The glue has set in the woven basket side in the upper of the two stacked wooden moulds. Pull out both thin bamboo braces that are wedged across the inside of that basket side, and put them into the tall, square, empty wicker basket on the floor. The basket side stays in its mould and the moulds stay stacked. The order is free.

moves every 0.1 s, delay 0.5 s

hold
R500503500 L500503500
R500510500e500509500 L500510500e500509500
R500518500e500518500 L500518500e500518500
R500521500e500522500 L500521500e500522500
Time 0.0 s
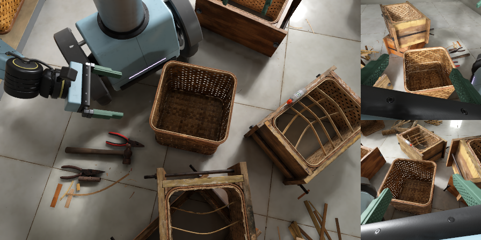C574 R460654314584554504512490401110e356626358 L546654382466541415413520544110e520621488

R500518500e500520500 L500518500e501520501
R500511500e499514500 L500511500e501513501
R500504500
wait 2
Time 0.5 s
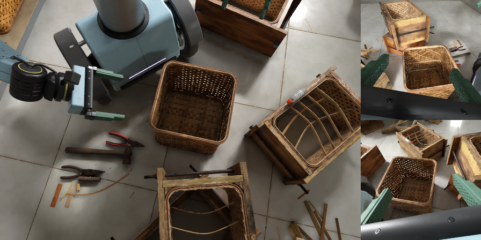C574 R460661314584554505512490401110e356632358 L546660382466541415413520544110e520627488

L500501500
hold
hold
R503498500500500498500
R509495500501501496500e502501498
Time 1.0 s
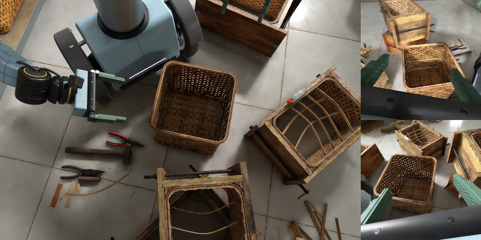C574 R460664314584554504512490401110e356635358 L546663382466541415413520544110e520630488

R515490499501502493500e504501495
R521486498502502490500e506502494
R526482497503503487500e509503493
R529478496504505484500e510504492
R532474494505506482500e512504491
R533473492506508482500e514504489
R532472489507510482500e515503488
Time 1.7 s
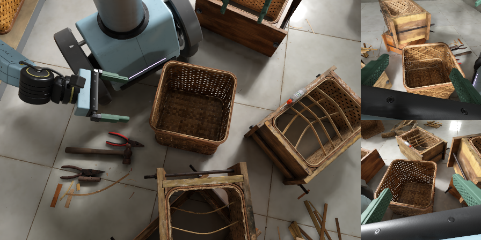C574 R465661314588548504509490401110e358636357 L546663382466541415413520544110e520630488

R531474486509511482500e517503487
R529476482511513483500e519502485
R527482479513515485500e519502484
R524489477514517487500e520501484
R521497475514518491500e521499483
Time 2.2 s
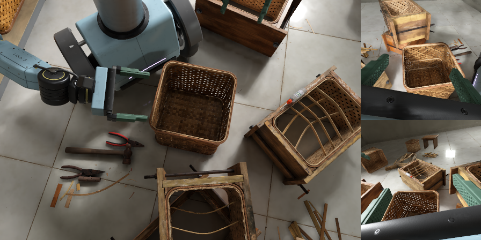C574 R482648311598519496496499400110e365638351 L546663382466541415413520544110e520630488

R517506474515519495500e521498483
R514515475516519499500e521497482
R510524477516520503500e521495481
R506531480515520507500e521493481
R500536483514519510500e520492482
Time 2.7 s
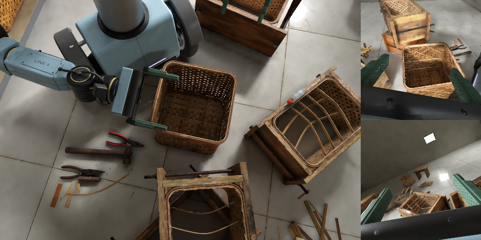C574 R497639300595495470472526407110e376638342 L546663382466541415413520544110e520630488

R495539486513518514500e519492483
R490540490512517516500e519491484
R485538494510516518500e518491485
R480535495508515519500e516491486
R478531496507514519500e515491487
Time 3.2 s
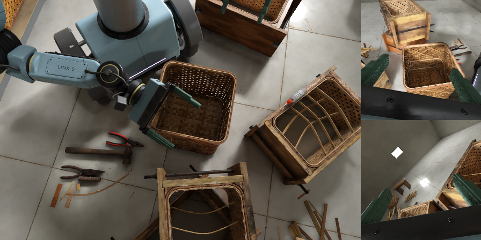C574 R503650288578512438441546434110e388636333 L546663382466541415413520544110e520630488

R476526498506513518500e514491488
R476521499504511517500e512491490
R477516499503509516500e511492492
R480512499503508514500e509493493
R483509500502507511500e507495494
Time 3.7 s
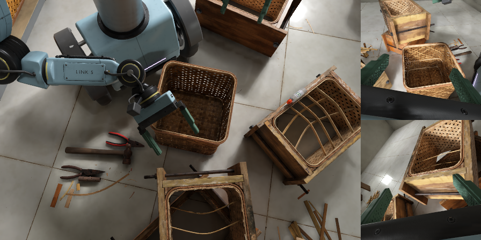C574 R494672283544547423410529467110e397631325 L546663382466541415413520544110e520630488

R487505500501505508500e505496496
R492503500501503505500e503497498
R497501499
hold
R500500500500500500500
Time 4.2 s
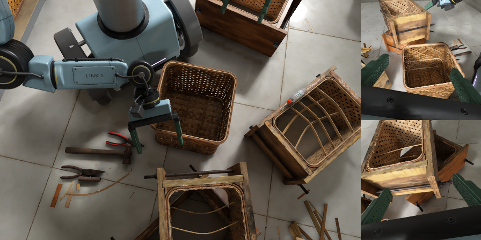C574 R483680283518559421402506483110e402627321 L546663382466541415413520544110e520630488

hold
hold
hold
L498502498500501498500
L495505496499503496500
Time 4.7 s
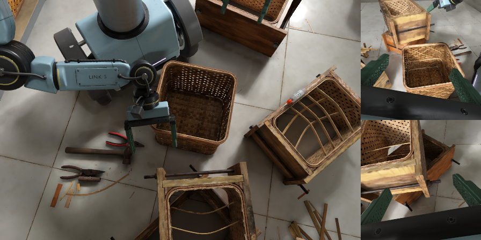C574 R480681282511560421401500486110e403626320 L546663382466541415413520544110e520630488

L491508494498506493500
L487510491498508491500
L484513488498510488500
L481515486497512485500
L477517484495515482500
L473519483494518480500
L470520481493521477500
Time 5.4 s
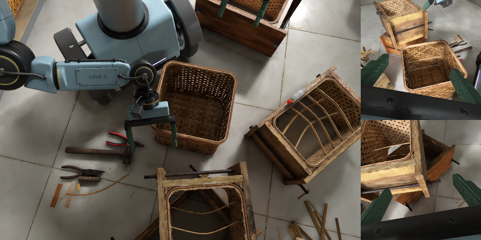C574 R480681282511560421401500486110e403626320 L543666379464543417419529550110e520632486

L467520481492523475500
L465520480490526473500
L463520480488528471500
L461520481486531470500
L459520483485535468500
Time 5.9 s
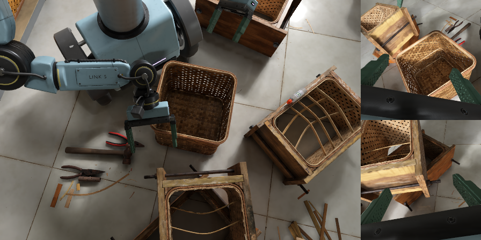C574 R480681282511560421401500486110e403626320 L530676370456550425453558566110e522636478

L459519484483537467500
L460518485481539466500
L462517486479542465500
L464517489478544465500
L466516491478545465500
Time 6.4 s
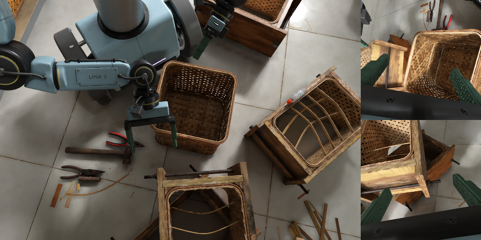C574 R480681282511560421401500486110e403626320 L509687359449561439529578555110e524641466

L469515492477547464500
L473514493477548464500
L477514495477549465500
L481513497478550465500
L485512497478549465500
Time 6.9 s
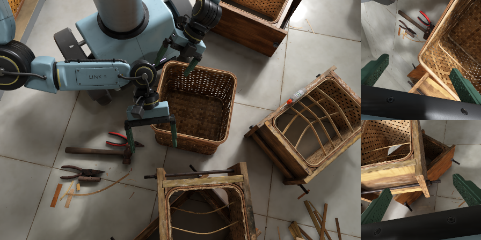C574 R480681282511560421401500486110e403626320 L487697351454576454588534468110e527643451

L488511497479548466500
L491510498480548467500
L495510498482546468500e507494479
L498509499483544469500e506494481
L499507499484542471500e506493482
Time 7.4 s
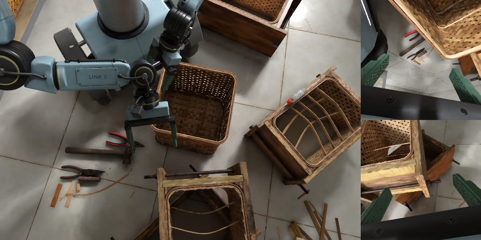C574 R480681282511560421401500486110e403626320 L477704348468584457533467411110e532641435

L501506499486539473500
L502506499487535474500
L503506499488532476500
L504505500490529479500
L504504500492525482500
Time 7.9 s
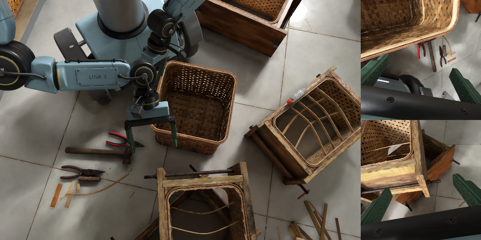C574 R480681282511560421401500486110e403627320 L474709347481584450435451442110e536638424

L503503500493521485500e502496493
L503502500495516487500
L503502500496512490500
L502501499497508494500
L501501500499504497500
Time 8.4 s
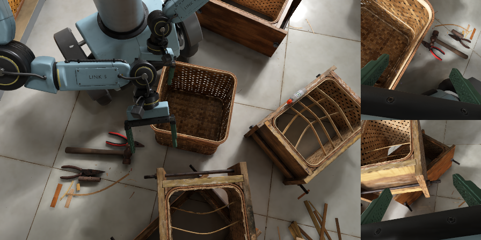C574 R480681282511560421401500486110e403627320 L476711346486581442401483499110e539634416

hold
hold
L500504499500500500494
L499510497
L498518493501500500494
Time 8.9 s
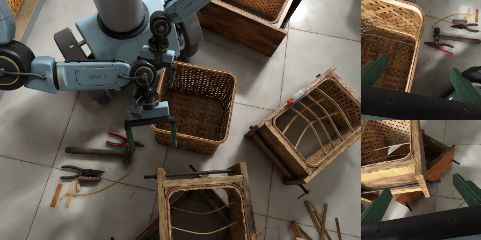C574 R480681282511560421401500486110e403626320 L477712346487579440402500520110e539632414

L497523490
L497527488501499500494
L497527487
L497523487500500501494
L498517489
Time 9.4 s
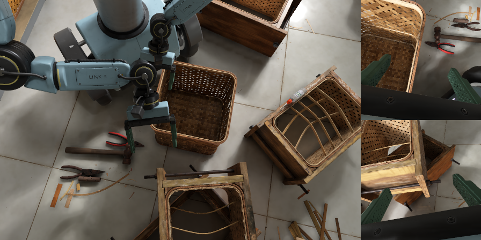C574 R480681282511560421401500486110e403626320 L476717344488579440402500521100e536634412

L499511493500500500494
L499507496
L500503497500500500494
L500501499
L500500500500500499494
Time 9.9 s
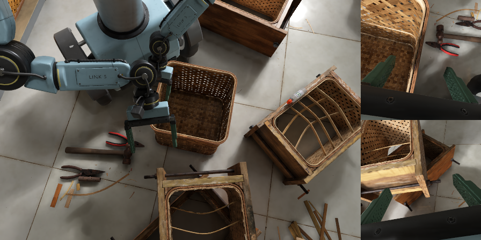C574 R480681282511560421401500486110e403626320 L475729338487580441402499520088e525637408

hold
L500500500500500500494
hold
L501500500500500500494
hold
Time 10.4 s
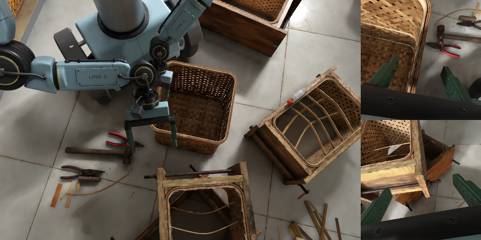C574 R480681282511560421401500486110e403626320 L475731336488580441402500520070e522638408

L500500500500500500494
hold
L500500500500500500494
hold
L500500500500500500494
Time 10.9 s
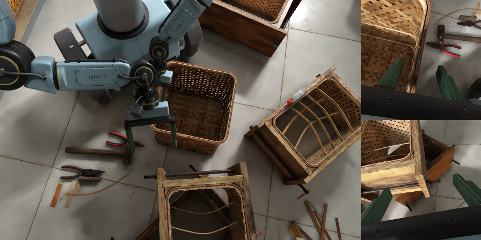C574 R480681282511560421401500486110e403626320 L475731336488580441402500520052e522638408

hold
L500500500500500500494
hold
L500500500500500500494
hold
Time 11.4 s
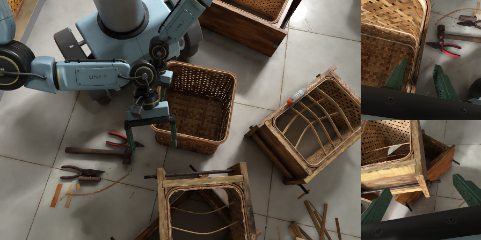C574 R480681282511560421401500486110e403626320 L475731336488580441402500520040e522638408

L500500500500500500494
hold
L499500500500500500494
hold
L500500500500500500494
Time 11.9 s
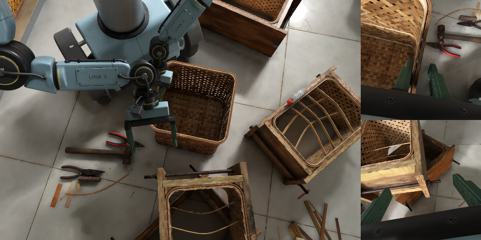C574 R480681282511560421401500486110e403626320 L475731336488580441402500520028e522638408

hold
L500500500500500500497
hold
L500500500500499501497
hold
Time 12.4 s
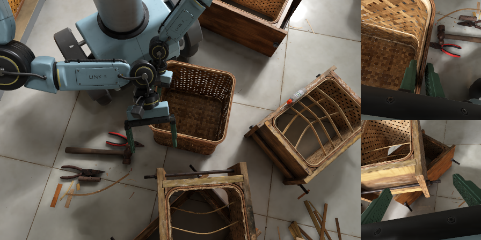C574 R480681282511560421401500486110e403626320 L475731336488580441402500520010e522638408

L500500501500499501497
hold
hold
L500500500
hold
hold
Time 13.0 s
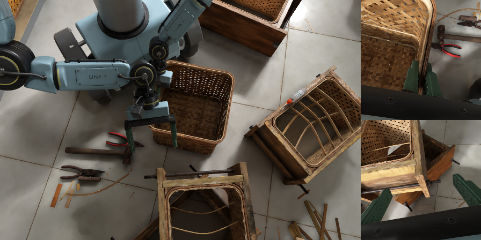C574 R480681282511560421401500486110e403626320 L475731336488580441402500520010e522638408

L500497500
L501494500
L503490501
R500500500500500500475 L507487503500500500500
R500504497501501500500 L513487508
R501509493502501500460 L521489512
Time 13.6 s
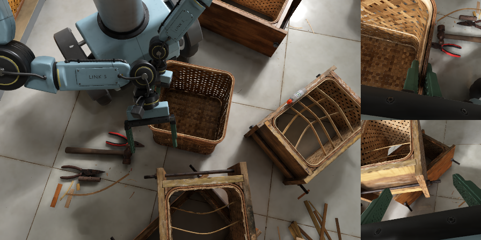C574 R480681282511560421401500486110e403626320 L475731336488580441402500521010e523638408

R504516488504502501471 L528494518
R505522484506502501500 L533497520
R505527480507503500500 L535500521
R505529478506503500500 L533501520
R504526479505502501500 L527505517
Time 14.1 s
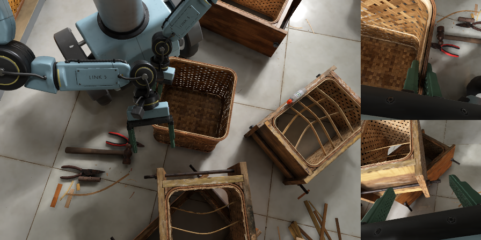C574 R480682281510561422401500487083e404627321 L479726339487580441402498520010e532635411

R503522481 L520508513
R502517484502500500500 L512511508
R501513487 L507512504500499497500
R501508491 L503509501
R501506495 L500506501500500498500
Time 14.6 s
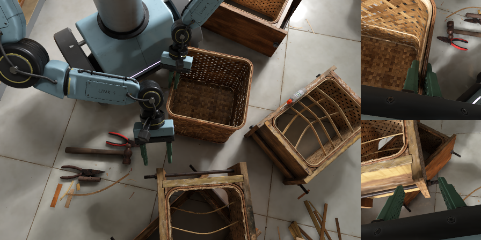C574 R483696272506569428400500492061e414627323 L496725350486579441402498520010e545631421

R500502497
L500501500
hold
R500500500500500500460 L500501500500500501540
R500501500500500500460 L500500500500500501540
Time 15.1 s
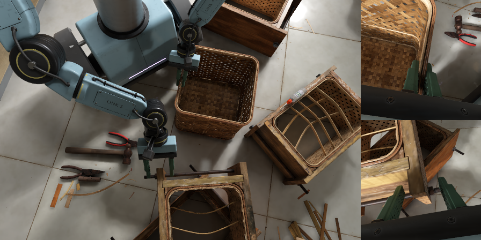C574 R484703264505571430400500492061e421626325 L501731353488580441402500520010e543633424

R500501499500500500460 L500499500500500501537
R501501500500500500460
R501500500500500500472
hold
hold
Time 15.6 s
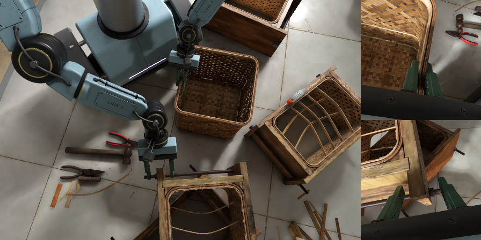C574 R484704264505571430400500492050e421626325 L501731353488580441402500520025e543633423

hold
R499501500 L500500501
hold
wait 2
R498501501 L500494501
R495500504 L501487502
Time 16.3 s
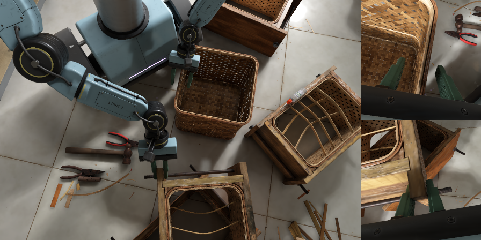C574 R484704264505571430400500492021e422626325 L501731353488580441402500520055e543633424

R490500508500499500500 L501477503
R485500513 L501469503
R482500518500499500500 L500460500
R482499519500499500500 L500454496
R482499518500499500500 L500452491499500500500
R482498518500499500500 L501455486499499500500
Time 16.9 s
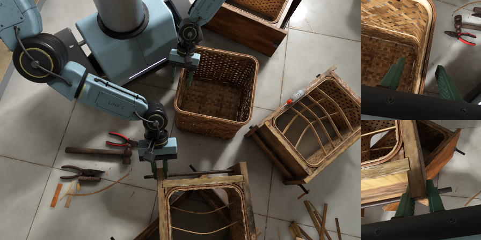C574 R484704264506571430400500492021e419626324 L501727354488580441402499520055e547630424

R482498518500499500500 L505461478498498500500
R482497518500499500500 L510468471497496500500
R485497515500499500500 L517478463495493500500
R487497514500499500500 L521485458494491500500
R490497511 L525489455493490500500
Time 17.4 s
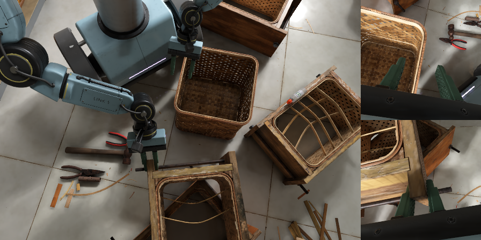C574 R475704272508571430401500489021e405629323 L501704352488580441402500520055e559619422

R493496508 L526491454493490500500
R496496505500500500500 L527491453493490500500
L526491454493490500500
L523492459493491500500
L520493466494493500500
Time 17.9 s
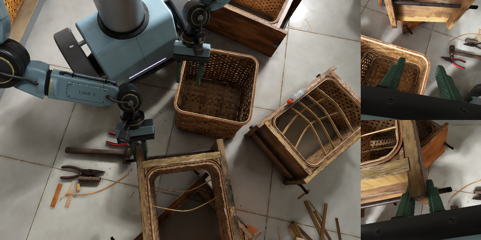C574 R467704279510571430401500486021e396630324 L509690334495575434400501508055e560614415

L515495476496495500500
L509496485497496500500
L504498493
hold
hold
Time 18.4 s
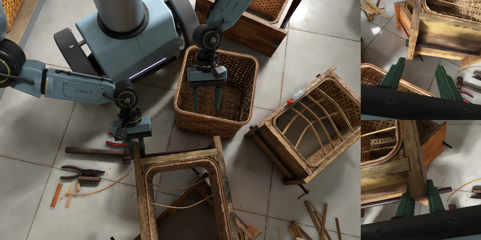C574 R466704280510571430401500486021e395630324 L523686310507566425400500490055e554615407

hold
hold
hold
hold
hold
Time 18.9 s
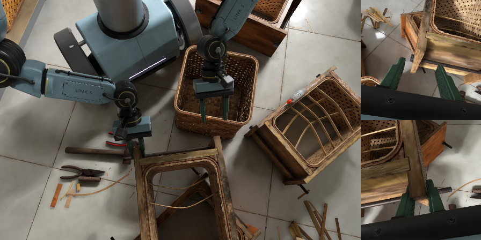C574 R466704280510571430401500486021e395630324 L527685304511563423401499486055e553616405

L500502497
L501506493501500500500
L502512487503500500500
L504516481504500500500
L504518478504500501500
L505519477504500501500
L504519479503500500500
L503517481
L503514485501500500500
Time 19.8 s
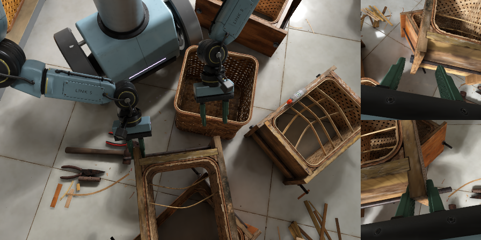C574 R466704280510571430401500486021e395630324 L527689300510566425401500486055e548616399

L502511489
L502507492
L501504496
L501501498
hold
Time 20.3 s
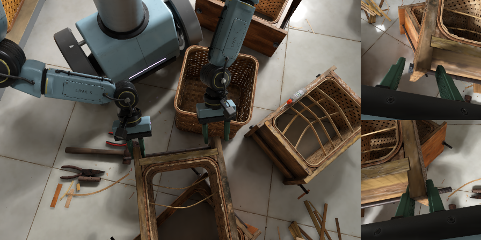C574 R466704280510571430401500486021e395630324 L530699288510570429401499486055e533617386

hold
L500500500499500500460
L500500499499500500460
L500500499500500500460
L500498499500500500468
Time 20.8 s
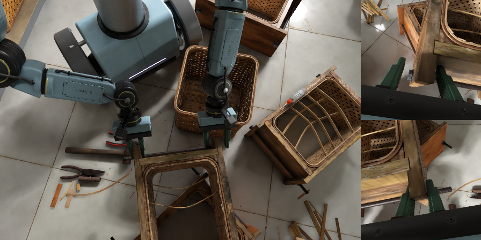C574 R466704280510571430401500486021e395630324 L530702285509570429401499486055e527617383

hold
L502498499
hold
hold
L502499499
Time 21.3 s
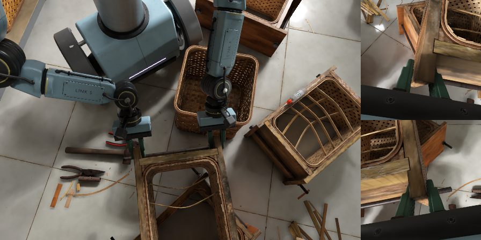C574 R466704280510571430401500486021e395630324 L530702285510570429401500486021e526618383

hold
hold
R499497501 L501499500
R499498501 L499498502500500501500
R497497501 L497497504
R494496501500499500500 L493496506501499501500
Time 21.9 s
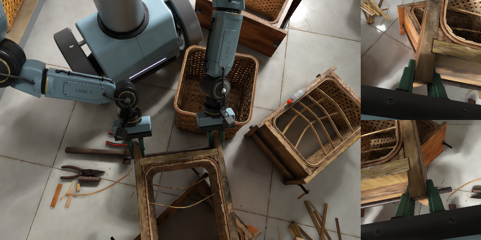C574 R466704280510571430401500486021e395630324 L530702285510570429401501486021e525618383

R489494502500498500500 L488495508502498501500
R485493502500497500500 L484494511503497502500
R481493503499496500500 L479494515503496502500
R477493504499495500500 L475495518504495502500
R473494504499494500500 L470496521506494503500
R471493506498493501500 L467496524507494504500
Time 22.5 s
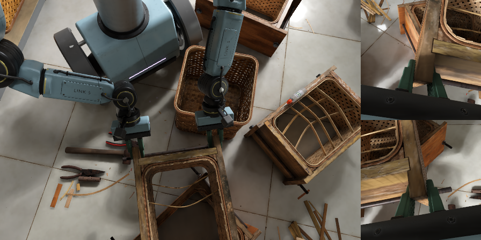C574 R464704280511571430401500484021e391629323 L528702287512570430401501484021e528618385

R470495507498493501500 L466499526507494504500
R471496507498494501500 L466500525507494504500
R472499508498494500500 L467501526507494504500
R472501510499494499500 L468500527507495503500
R472502513499495499500e478489503 L468501528507495503500
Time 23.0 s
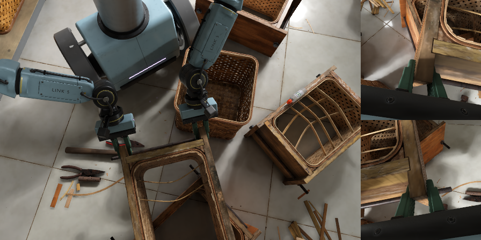C574 R452703281519572433404501473021e376624322 L515701295519573434404501473021e531621389

R472502514500496500500 L468501528507496503500
R473501516501496500500 L469501530507496503500
R474500518501496501500 L470500531506496503500
R476500521501496501500 L472499534505496502500
R478499522501496501500 L474498534504496502500
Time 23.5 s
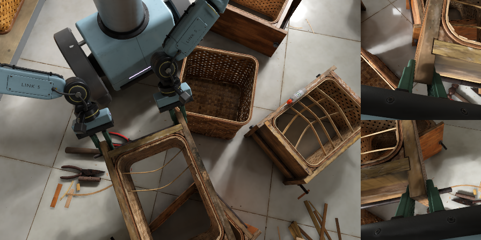C574 R438703286529570435409500459021e362617323 L498702308525578443409500459021e526626391

R480499521502496501500 L477497532503497502500
R482499519502497501500 L480497529503498502500
R485499516501498501500 L484497526503498502500
R487498515501499501500 L487496523
R488497514 L489495519502501501500
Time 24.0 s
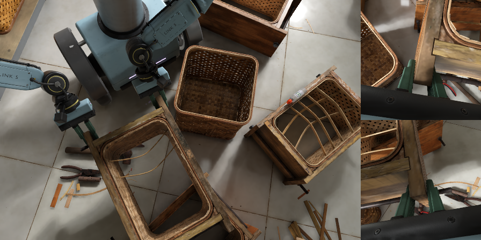C574 R425703295536569437413500451021e352612326 L482703324529581449413500450021e520631395

R491498510501500501500 L492496514502501501500
R494498505501500501500 L495496510
R496498503
hold
hold
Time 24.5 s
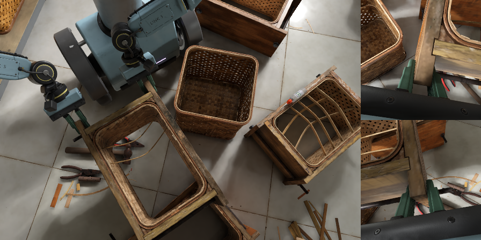C574 R419703303539569440416500446021e347610329 L474703335531582452416499445021e517635399

L498498506502501501525
hold
L498497506
L500497502
L498493503
L496486506
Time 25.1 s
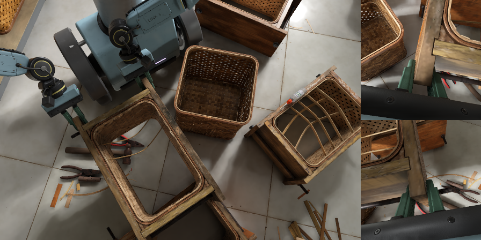C574 R418703305539570440416500446021e347610329 L473703337531582452416500445023e517635399

L494477510
L493471512
L493474511
L495482508
L498491504
